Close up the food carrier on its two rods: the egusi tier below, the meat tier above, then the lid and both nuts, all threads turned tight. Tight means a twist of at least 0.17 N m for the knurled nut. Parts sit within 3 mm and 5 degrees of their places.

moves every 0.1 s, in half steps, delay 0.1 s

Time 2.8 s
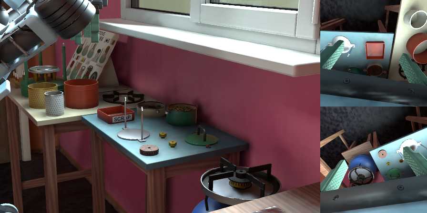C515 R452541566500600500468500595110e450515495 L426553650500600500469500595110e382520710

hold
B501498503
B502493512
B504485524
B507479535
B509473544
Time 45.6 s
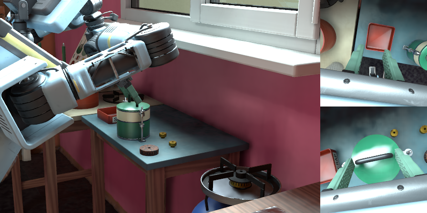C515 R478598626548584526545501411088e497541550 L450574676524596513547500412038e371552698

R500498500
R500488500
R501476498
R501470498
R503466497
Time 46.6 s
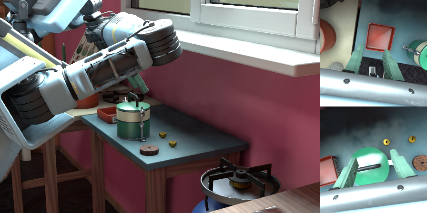C515 R486589620548584526546501411057e499538542 L450574676524596513547500412038e371552698

R577528438500498500500e524532410
R572538438e518536412
R569548439499498502500e513542418
R561562449498496505500e510548430
R548576458494492508500e507544442
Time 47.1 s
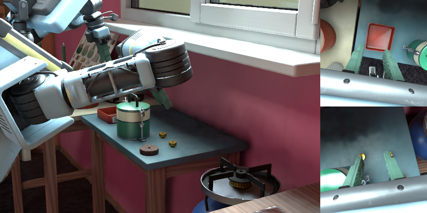C515 R507601602545585526548501412040e505550514 L450574676525596513547500412038e371552698

R529588474493490510500
R509588489492490512500
R500572496493492510500
R500548500495494506500
R500524500
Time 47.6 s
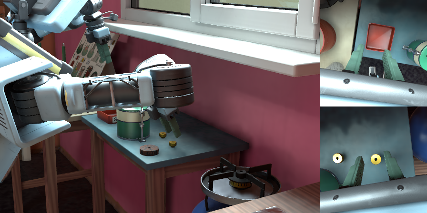C515 R511620598536590524555501416040e506559510 L450574676524596513547500412038e371552698

hold
hold
hold
R498508499
R498516499
R498520499e501502503
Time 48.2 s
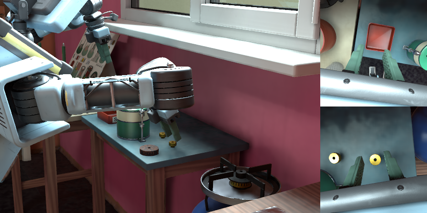C515 R510623598535591524555500417040e507561510 L450574676524596513547500412038e371552698

R498522499
R500518500
R500514500
R500510500
hold
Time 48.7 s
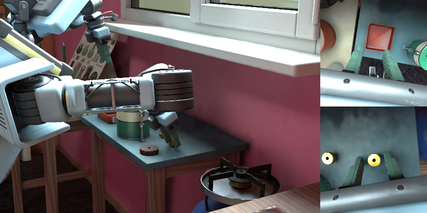C515 R510628598535591524555500417040e507562511 L450574676524596513547500412038e371553698

hold
R500500500500498500460
hold
hold
hold
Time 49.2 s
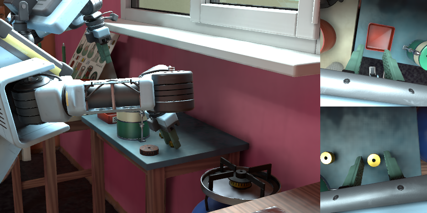C515 R510628598535591524556500417040e507563511 L450574676524596513547500412038e371553698

hold
hold
hold
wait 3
R494484499
R481468498
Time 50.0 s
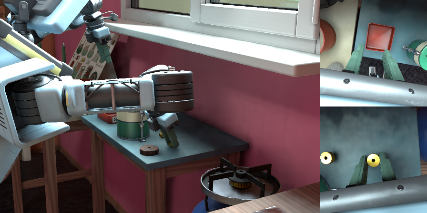C515 R510628598535591524556500417024e507563511 L450574676524596513547500412038e371553698

R457454498500502500500
R434446496500504500500
R418444498e496458523
R412446500500502500500
R410446510499504502500
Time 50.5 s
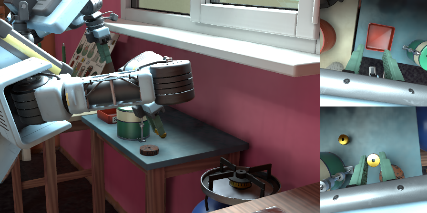C515 R494614597536590524554501416024e506553515 L450574676524596513547500412038e371552698

R412452519499506502500
R413454533500506500500e485454586
R418460544498508499500e477454599
R424466560499508502500e467458606
R436472574499508502500e461468605
